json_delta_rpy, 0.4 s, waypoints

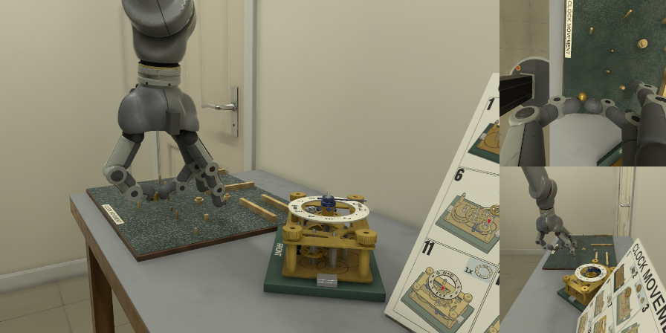R 429 187 74, -2 17 -99, 100 7 -1, 5, tips 0 -16 157, 30 94 176, 0 13 161, -30 95 177. Base. Camera 267 -438 267, 45 86 -22, 89 -46 1

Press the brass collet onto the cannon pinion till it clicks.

{"arm": {"position": {"x": -0.5, "y": 0.6, "z": -9.0}, "rotation": {"roll": 0.4, "pitch": 0.0, "yaw": 0.0}, "grip": 0.00, "thumb": {"thumb_x": 0.0, "thumb_y": 3.4, "thumb_z": -2.1}, "index": {"index_x": 0.0, "index_y": -0.2, "index_z": 0.1}, "middle": {"middle_x": 0.0, "middle_y": -5.6, "middle_z": -3.7}, "ring": {"ring_x": 0.0, "ring_y": 0.1, "ring_z": -0.8}}, "base": {"forward": 0.1, "left": 0.0, "turn_left": 0.0}}
